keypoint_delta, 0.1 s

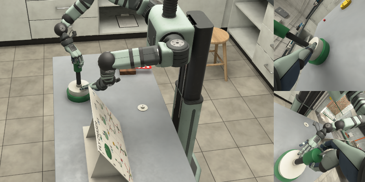R -278 1078 1608, 0 100 -1, 73 -1 -68, 37, tips 12 12 104, 20 62 105, 6 61 105, -8 34 48. L -181 1245 1549, -6 100 4, 81 7 -58, 25, tips 47 -87 62, 23 -120 82, 3 -129 85, -15 -122 82. Base. Camera 1292, 2 61 79, 100 -4 0

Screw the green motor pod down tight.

R497501503527499501472499499t502510499i499494499m500495499r500501499 L497511500501497499525503482i500500500m498525520r500501500 B500500500
